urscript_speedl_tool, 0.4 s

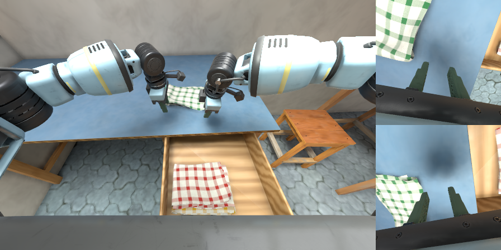R 78 378 378, -7 97 24, -3 24 -97, 39. L -97 374 404, 7 99 13, -3 14 -99, 39. Base. Head 0 52. Camera 1249, 0 78 62, 100 0 0

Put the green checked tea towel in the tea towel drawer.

speedl(in_tool([-0.032, -0.108, 0.037, 0.07, 0.02, 0.04]), a=5) # right
rq_move(165) # right
speedl(in_tool([-0.021, -0.146, 0.017, 0.00, 0.01, 0.05]), a=5) # left
rq_move(165) # left
set_base([0.000, 0.000, 0.000])
set_head([0.00, 0.00])
